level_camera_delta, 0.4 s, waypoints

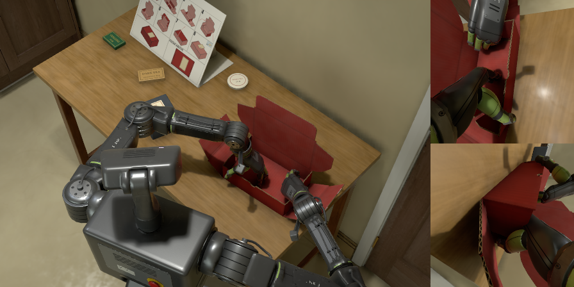R 264 1473 928, 54 61 58, -79 12 60, 0, tips 14 38 124, 18 52 126, 7 52 124, -12 74 122, -28 76 109. L 73 1459 955, -36 93 0, -93 -36 -3, 96, tips 15 8 123, 21 -106 124, 5 -106 125, -12 -107 121, -28 -105 102. Base. Camera 1497, -1 80 60, 100 1 0

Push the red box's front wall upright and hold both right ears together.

R503513501502500498500t504514496i500496499m499496498r500500500l500500500 L493472497498500507500t500504501i500499499m500484498r500500500l500500500 B500500500
